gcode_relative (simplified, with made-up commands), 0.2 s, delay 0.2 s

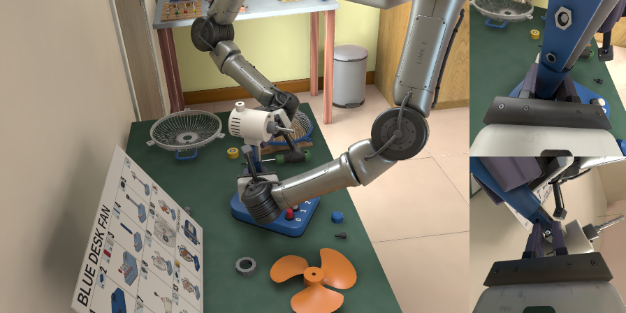R 300 -38 184, 89 45 0, -40 79 47, 17. L 321 -29 93, -52 -81 -26, -84 54 0, 34. Base. Camera 898 770 812, -45 -70 -55, -80 59 -9

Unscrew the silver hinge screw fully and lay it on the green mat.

T1 G91 G1 X0.0 Y0.3 Z-0.7 A1.8 B1.0 C0.0 S0.0
T2 G91 G1 X0.0 Y0.0 Z0.0 A0.0 B0.0 C0.0 S0.0
